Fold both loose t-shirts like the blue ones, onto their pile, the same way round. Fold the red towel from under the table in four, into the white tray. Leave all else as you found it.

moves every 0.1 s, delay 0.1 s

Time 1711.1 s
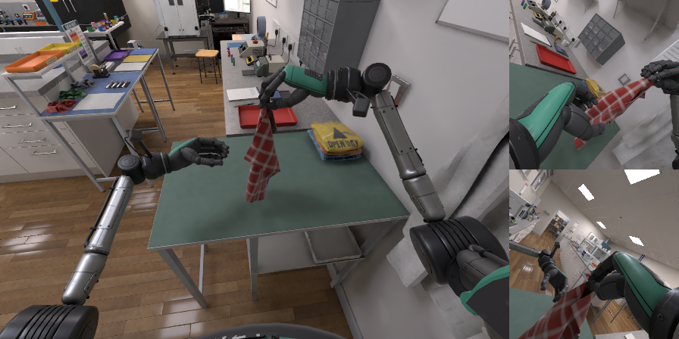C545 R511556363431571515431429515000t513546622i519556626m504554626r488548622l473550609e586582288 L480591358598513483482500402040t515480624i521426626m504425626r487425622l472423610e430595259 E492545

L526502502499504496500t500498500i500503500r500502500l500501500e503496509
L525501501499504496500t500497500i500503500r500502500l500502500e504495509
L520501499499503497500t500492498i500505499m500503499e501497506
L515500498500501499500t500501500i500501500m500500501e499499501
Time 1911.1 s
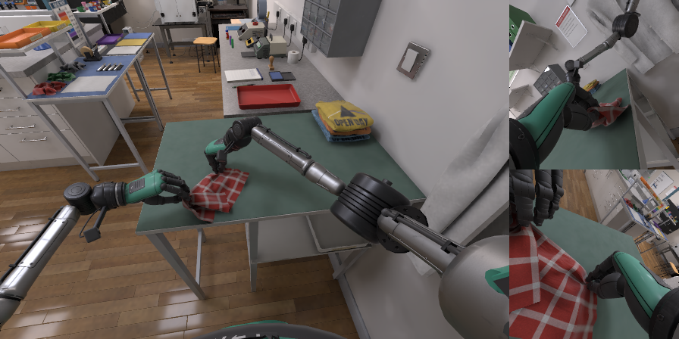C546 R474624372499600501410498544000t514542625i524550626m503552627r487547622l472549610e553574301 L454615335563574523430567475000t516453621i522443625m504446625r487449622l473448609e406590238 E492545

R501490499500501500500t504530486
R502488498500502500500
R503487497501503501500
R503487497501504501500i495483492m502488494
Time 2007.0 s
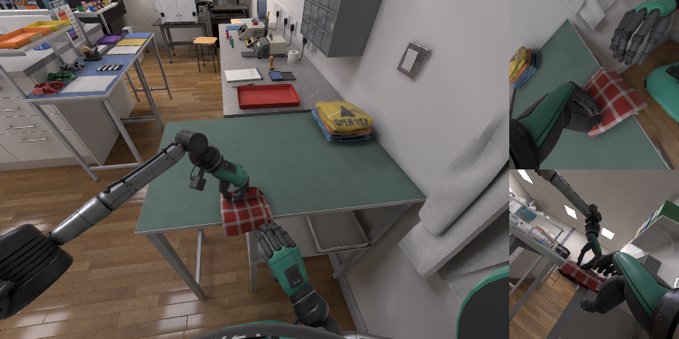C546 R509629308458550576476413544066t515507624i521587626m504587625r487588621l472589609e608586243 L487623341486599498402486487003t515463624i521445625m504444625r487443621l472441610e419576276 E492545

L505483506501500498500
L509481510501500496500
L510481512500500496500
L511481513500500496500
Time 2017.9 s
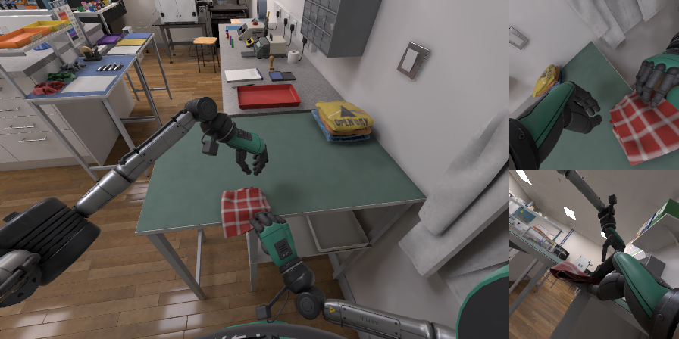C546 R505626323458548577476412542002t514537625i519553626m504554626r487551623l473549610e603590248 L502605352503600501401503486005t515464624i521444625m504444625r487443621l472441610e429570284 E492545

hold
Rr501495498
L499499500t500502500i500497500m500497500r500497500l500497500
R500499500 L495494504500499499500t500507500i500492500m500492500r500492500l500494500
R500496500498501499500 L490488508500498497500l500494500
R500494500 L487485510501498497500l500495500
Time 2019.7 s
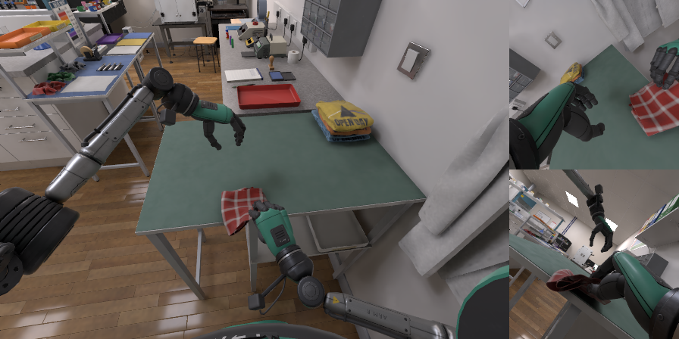C546 R504617324465559573474419553001t514537626i520552626m504554626r488547621l473549610e605589246 L485590365517598504404517478040t515481624i521426625m504426625r487425621l472424610e423565285 E492545

R498492503495501498500
R495484505490502496500
R493480505489503495500
R493480506489503495500
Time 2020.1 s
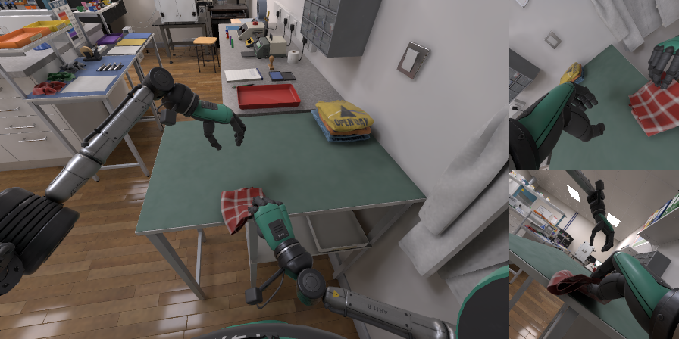C546 R502613325469567568472425561001t514537626i520552626m504554626r488547621l473549610e603590247 L485590365517598504404517478040t515481624i521426625m504426625r487425621l472424610e423565285 E492545

R493481506489502495500
R493482505489502495500
R491480503488502494500
R489478500487501494500e482505527
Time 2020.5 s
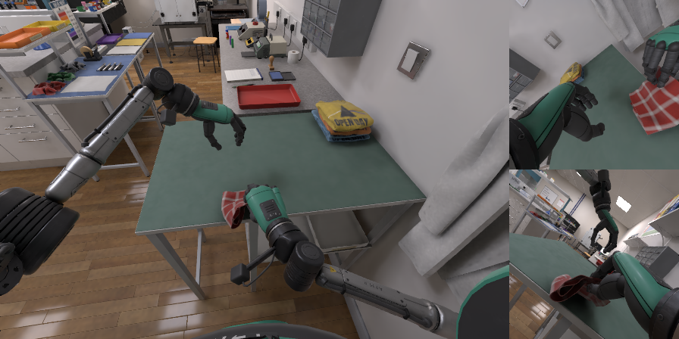C546 R500606327475577558470437571001t514537626i520552626m504554626r488547621l473549610e600591252 L485591365517599504404517478040t515481624i521426625m504426625r487425621l472424610e423565285 E492545

R488478499487500495500
R489478499487501495500
R489478499487501495500
R489478498487501495500
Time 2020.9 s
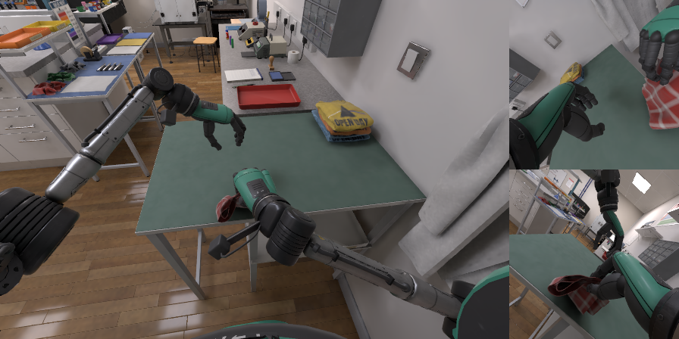C546 R496597326483589542466454582001t514536626i520552626m504553626r488547621l473549610e590594263 L485591365517599504404517478040t515481624i521426625m504426625r487425621l472424610e423565285 E492545

R490480494489502495500
R491483489491502496500
R491484486491503497500
R492484486491503497500
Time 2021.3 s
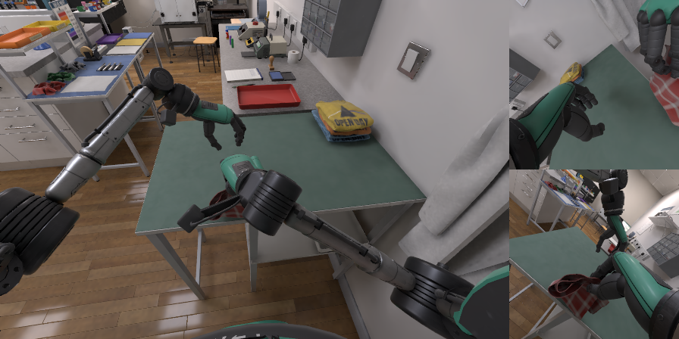C546 R491588322491596525466473590001t514536626i520552626m504553626r488547621l473549610e572596274 L485591365517599504404517478040t515481624i521426625m504426625r487425621l472424610e423565285 E492545

R492484487491503497500e469496517
R492486489492503497500e474491519
R495491493495502498500e485493513
hold
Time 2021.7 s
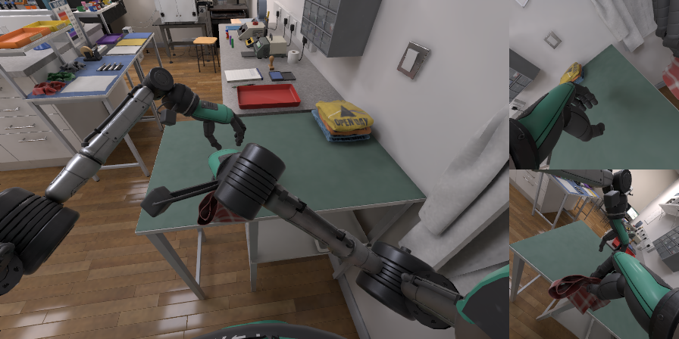C546 R488583317495599515469485594001t514536626i520552626m504553626r488547621l473549610e563594280 L485591365517599504404517478040t515481624i521426625m504426625r487425621l472424610e423565285 E492545

hold
hold
hold
hold
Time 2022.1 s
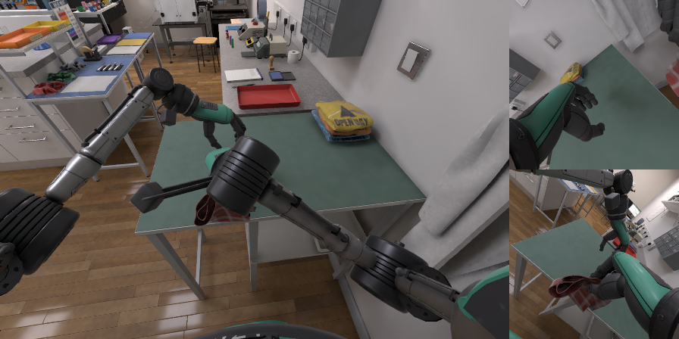C546 R488582316496599513469486594001t514536626i520552626m504553626r488547621l473549610e562593281 L485591365517599504404517478040t515481624i521426625m504426625r487425621l472424610e423565285 E492545

hold
hold
hold
hold
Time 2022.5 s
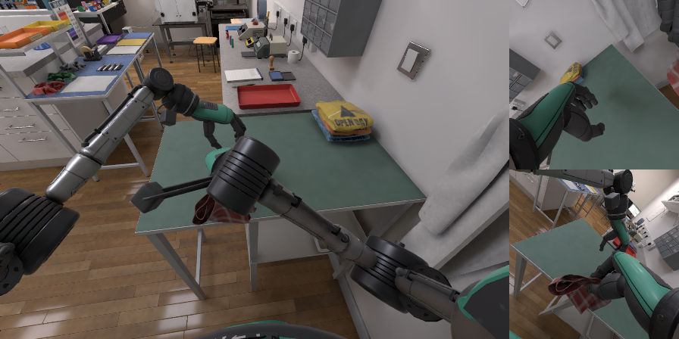C546 R488582316496599513469486594001t514536626i520552626m504553626r488547621l473549610e562593281 L485591365517598504404517478040t515481624i521426625m504426625r487425621l472424610e423565285 E492545

hold
hold
hold
hold
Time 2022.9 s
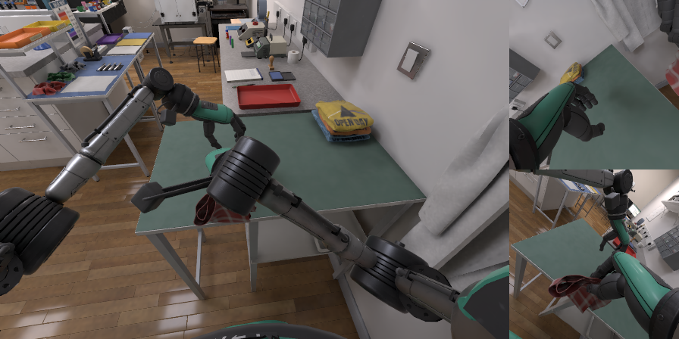C546 R488582316496599513469486594001t514536626i520552626m504553626r488547621l473549610e562593281 L485591365517598504404517478040t515481624i521426625m504426625r487425621l472424610e423565285 E492545

R500501498 L499498500
R500507493502501500500 L494490498501498498500
R499513489505502501500 L488481495501495495500e482500492
R499516486506502502500 L485477494501494494500
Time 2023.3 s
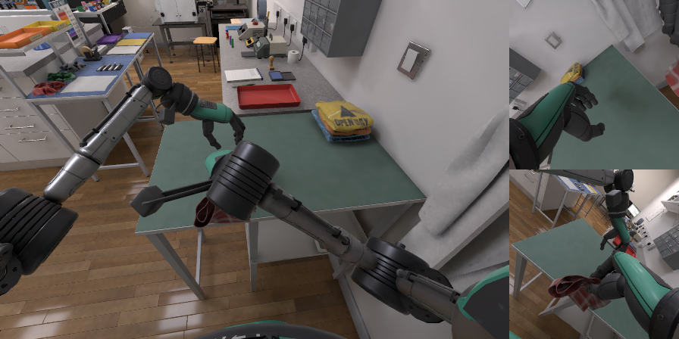C546 R488583315496599514470485594001t514536626i520552626m504553626r488547621l473549610e562594279 L484589364518598505404518477040t515481624i521426625m504426625r487425621l472424610e422565284 E492545

R499517486505502502500 L485477494502494494500
R503521489504503501500 L487479493502495495500
R508525494503504501500 L487481493501496495500
R511527496503505501500 L487481493501496495500
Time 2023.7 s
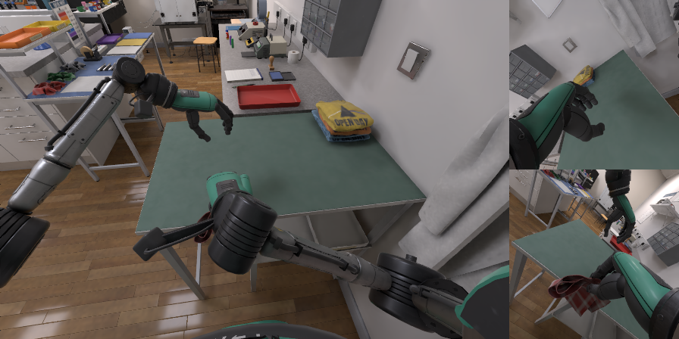C546 R488591310494597522474477594001t514536626i520552626m504553626r488547621l473549610e569597274 L478579362525596509409527470040t515481624i521426625m504426625r487425621l472424610e414566280 E492545

R511526495503505501500 L487482492502495495500
R510526495503504500500 L487482492502495495500
R510526495503504500500e519498489 L487481492502496495500
R513526498503505501500e520497490 L489484493501497496500
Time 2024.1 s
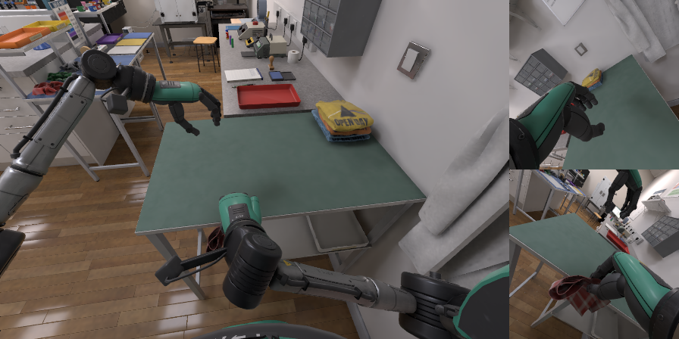C546 R492603308495596527481472594001t514536626i520552626m504553626r488547621l473549610e578598267 L472571359532594514413535464040t515481624i521426625m504426625r487425621l472424610e408567275 E492545

R516526501503506501500e520496489 L491488494501497497500
R517527502503505500500 L492490495501497498500
R517526502503505500500 L491489495500497498500
R517526501503505500500 L491488495500497498500
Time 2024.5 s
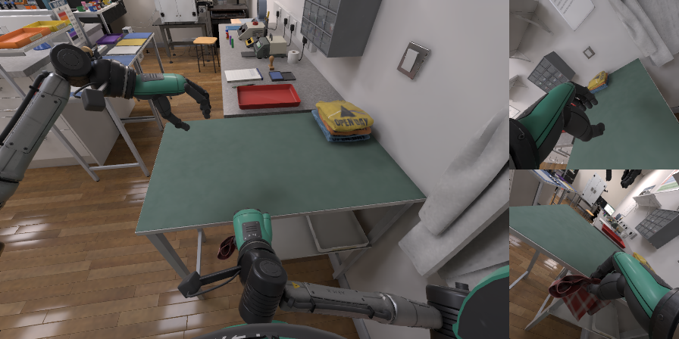C546 R500616309497595532489467594001t514536626i520552626m504553626r488547621l473549610e589596261 L467564356536592518418540460040t515481624i521426625m504426625r487425621l472424610e403567270 E492545

R516525501503505500500 L491489494501497498500
R517520502503505500500 L493492496
R519514503503505500500 L495495497500498499500
R520512504503504500500 L497496498
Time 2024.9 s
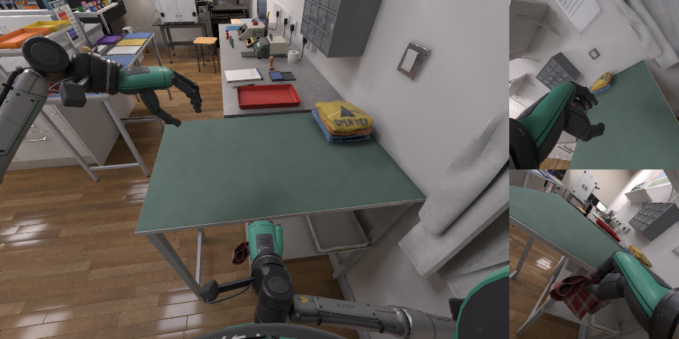C546 R506625310499593537495463593001t514536626i520552626m504554626r488547621l473549610e594594258 L464560354537591520420542458040t515481624i521426625m504426625r487425621l472424610e401567268 E492545

R520511504503504500500 L497496498501498500500
R519511504503504500500e512492499 L497496497
R517510503503504500500 L496496497500499499500
R511506502
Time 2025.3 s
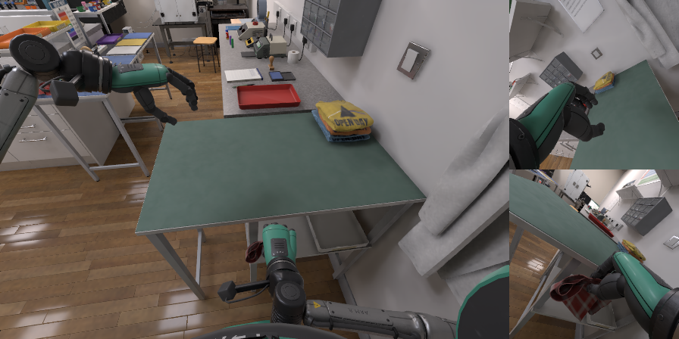C546 R516631312501591541502459591001t514536626i520552626m504554626r488547621l473549610e600590255 L463558353537590522421543456040t515481624i521426625m504426625r487425621l472424610e399567266 E492545

hold
hold
hold
hold
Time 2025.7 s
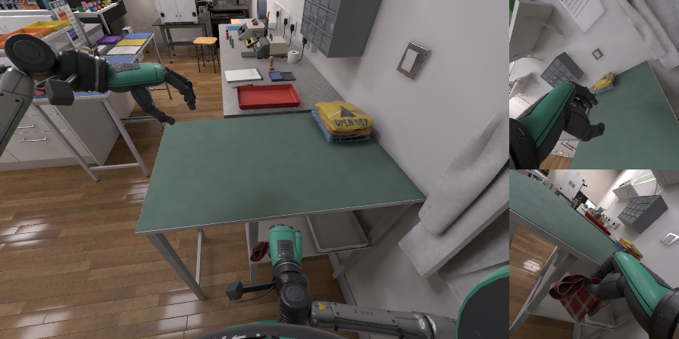C546 R518632312502591542503458591001t514536626i520552626m504554626r488547621l473549610e601590255 L462558353538590522422544456040t515481624i521426625m504426625r487425621l472424610e399567266 E492545

hold
hold
hold
Re499504491
Re497508478
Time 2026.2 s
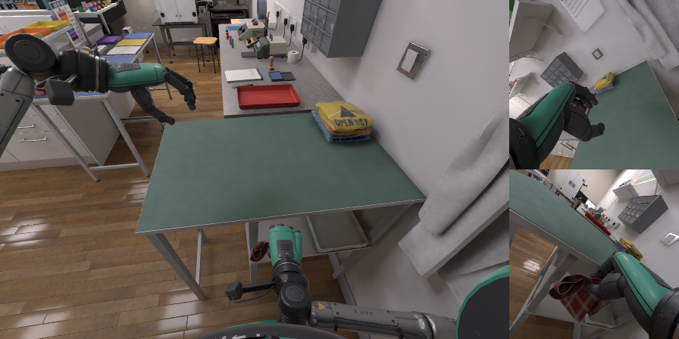C546 R518632312502591542503458591001t514536626i520552626m504554626r488547621l473549610e601590255 L462558353538590522422544456040t515481624i521426625m504426625r487425621l472424610e399567266 E492545

Re494509471
R499499499e492508468
Re490507467
Re489507466
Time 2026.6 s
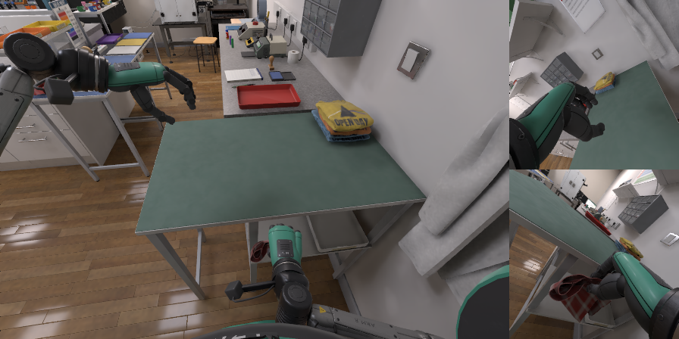C546 R518632312502591542503458591001t514536626i520552626m504554626r488547621l473549610e598594244 L462558353538590522422544456040t515481624i521426625m504426625r487425621l472424610e399567266 E492545

Re487506466
Re490504476
hold
hold
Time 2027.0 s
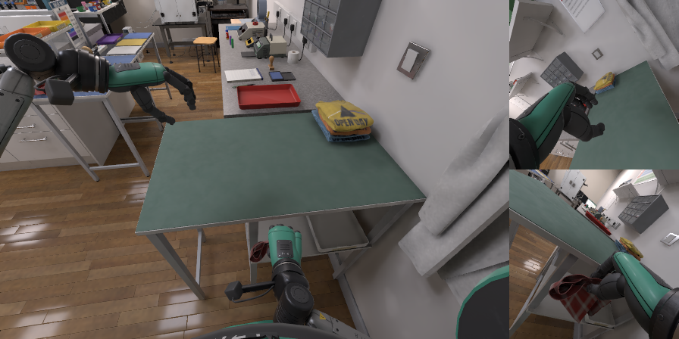C546 R518632312502591542503458591001t514536626i520552626m504554626r488547621l473549610e593596231 L462558353538590522422544456040t515481624i521426625m504426625r487425621l472424610e399567266 E492545

hold
R500501500 L500501500
R500504500e496505492 L500504500e500506500
R500509500e493511485 L500510500e502513501
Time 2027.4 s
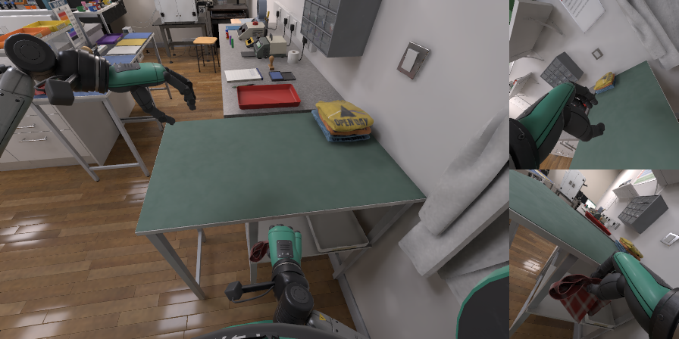C546 R518632312502591542503458591001t514536626i520552626m504554626r488547621l473549610e593596231 L462558353538590522422544456040t515481624i521426625m504426625r487425621l472424610e399567266 E492545

R500516499e492517484 L500516500e502521502
R500520500e492520486 L500520500e502525502
R500525500e491521486 L500525501e501528501
R500525500500500500500e492520488 L500525501e501527501
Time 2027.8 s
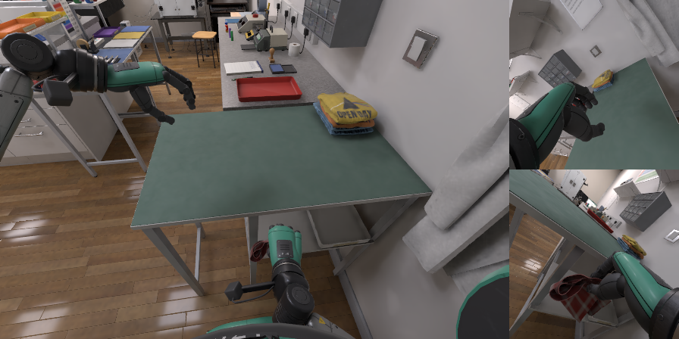C547 R518633310502591542503458591001t514536626i520552626m504554626r488547621l473549610e590595223 L462559351538590522422544456040t515481624i521426625m504426625r487425621l472424610e400567265 E492545

R499521500e494519491 L500521500e500524502
R500518500e495519493 L500518500e499522503
R500519499e495519493 L500519500e499523503
R500520500e495519493 L500521500e499524503
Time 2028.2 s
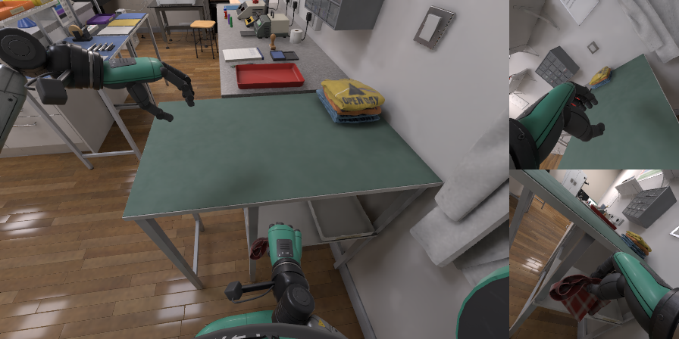C549 R518633307502591541503458591001t514536626i520552626m504554626r488547621l473549610e588594216 L463559349538590522422544456040t515481624i521426625m504426625r487425621l472424610e401569263 E492545

R500520501500500500500e495519493 L500521500499500500500e499524503
R500521500e495518493 L500520500e499524503
R500520499e495517494 L500520500e499524503
R500518500e496517495 L500518500e498523503
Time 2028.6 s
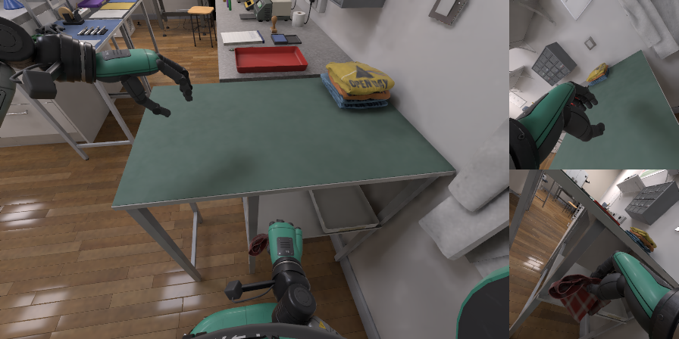C551 R519632304502591541503459591001t514536626i520552626m504554626r488547621l473549610e586592209 L463559345538590521422543455040t515481624i521426625m504426625r487425621l472424610e401569260 E492545

R500520500e495517494 L500519500e498524503
R500519500e495517494 L500519500e498524503
R500518500e495517494 L500519500e498524503
R500519500e493516493 L500519500e498524503
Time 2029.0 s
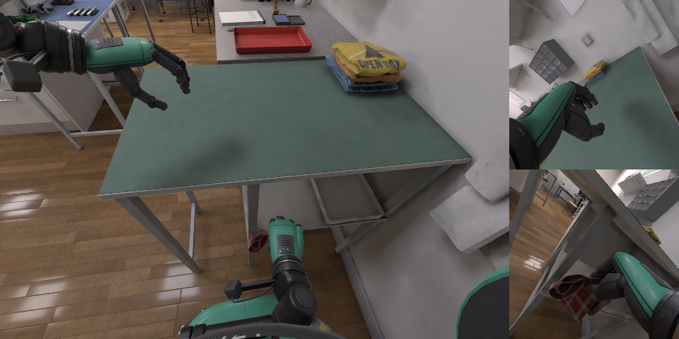C553 R520630300502591541503459591001t514536626i520552626m504554626r488547621l473549610e584589203 L464557341538590521422543455040t515481624i521426625m504426625r487425621l472424610e401569258 E492545

R500519500e492515492 L500519499e498524503
R500517500e492514492 L500516499501500500500e497523504
R500512500e492514491 L500511499e497521507
R500505500501500500500e492508491 Le498513506
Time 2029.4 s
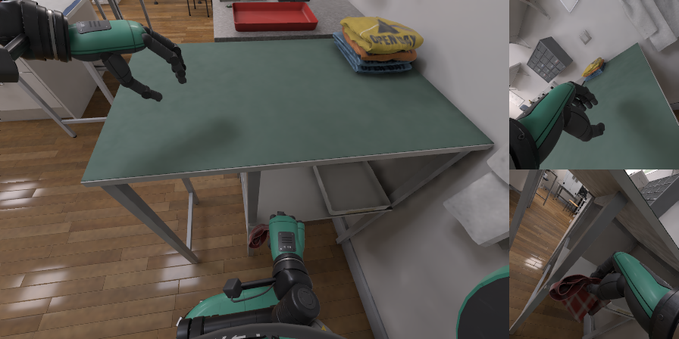C556 R520628295502591541503459591001t514536626i520552626m504554626r488547621l473549610e582585195 L465554337538590522422544456040t515481624i521426625m504426625r487425621l472424610e400569255 E492545

Re494501494
R500499500 L500498499
hold
hold
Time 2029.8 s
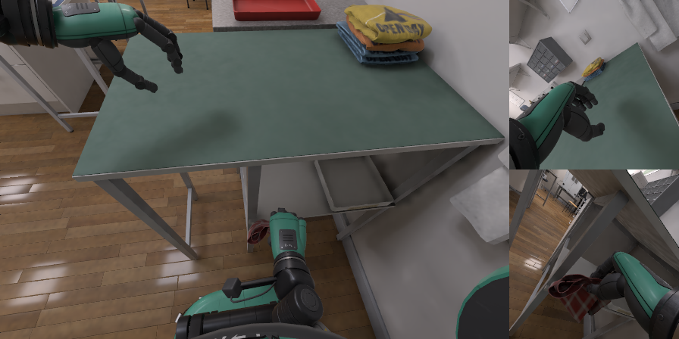C556 R520625294502591542503458591001t514536626i520552626m504554626r488547621l473549610e579584191 L465551335538590522422544456040t515481624i521426625m504426625r487425621l472424610e400569256 E492545

hold
hold
E488498
E463495
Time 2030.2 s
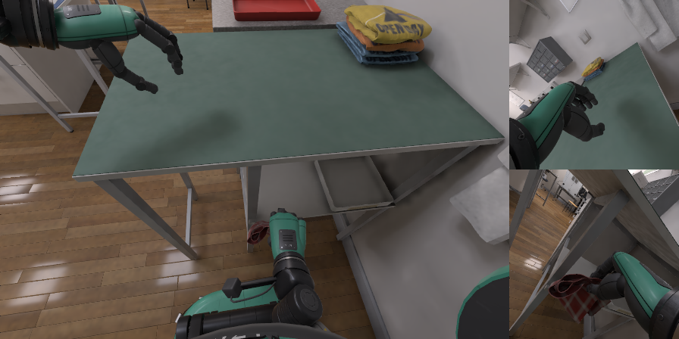C556 R520625294502591542503458591001t514536626i520552626m504554626r488547621l473549610e579584191 L465551335538590522422544456040t515481624i521426625m504426625r487425621l472424610e400569255 E492545

E437491
E425489
E436490
hold
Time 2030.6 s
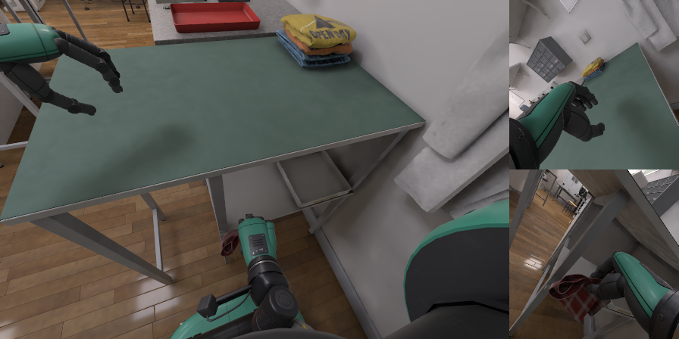C553 R502626296490591541478458588001t514536626i520552626m504554626r488547621l473549610e587585213 L438552320530590531437544436040t515481624i521426625m504426625r487425621l472424610e397570225 E476543

hold
hold
hold
hold
hold
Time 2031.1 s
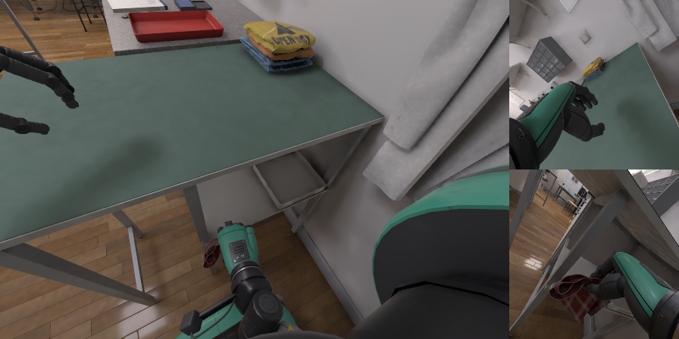C552 R498626295488591540473458586001t514536626i520552626m504554626r488547621l473549610e588585218 L432552315529590533441544432040t515481624i521426625m504426625r487425621l472424610e398570218 E472542

hold
hold
R512497508501502501500
R524493515502505501500
R528492517502506501500
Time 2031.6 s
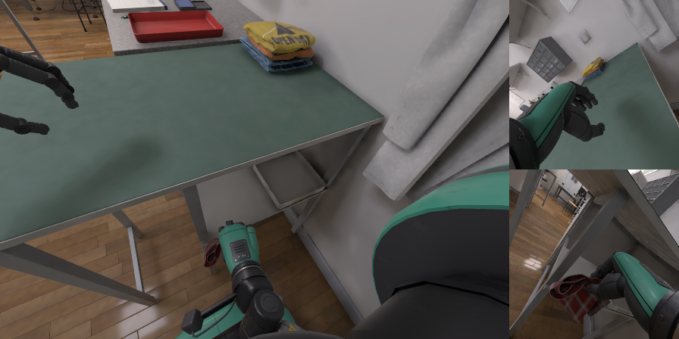C552 R500626297488590541474457587001t514536626i520552626m504554626r488547621l473549610e590584218 L432552315529590533441544432040t515481624i521426625m504426625r487425621l472424610e398570218 E472542

R528492518502506501500
R528493518502507500500
R527493519502507500500
R527494521502508500500
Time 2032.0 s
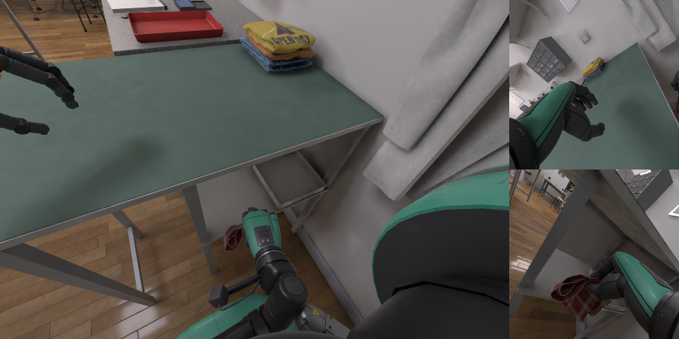C552 R514622306491589545484454587001t514536626i520552626m504554626r488547621l473549610e596580218 L432552315529590533441544432040t515481624i521426625m504426625r487425621l472424610e398570218 E472542

R526495524502510500500
R526496526502511500500e497505504
R526496527502511500500e496507506
R526496527502511500500e496507506
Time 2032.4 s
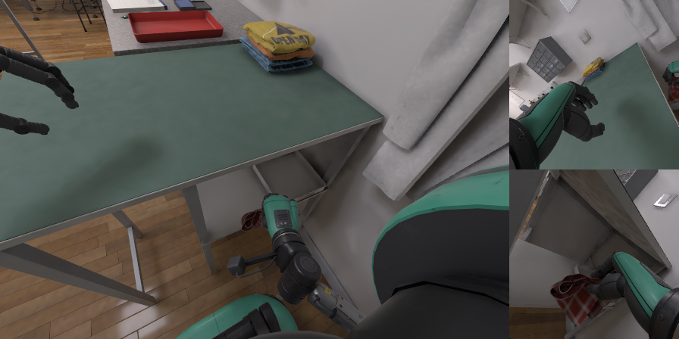C552 R524620315497588548495452588001t514536626i520552626m504554626r488547621l473549610e596580219 L432552315529590533441544432040t515481624i521426625m504426625r487425621l472424610e398570218 E472542

R524496524502510500500
R515498515501507499500
hold
hold
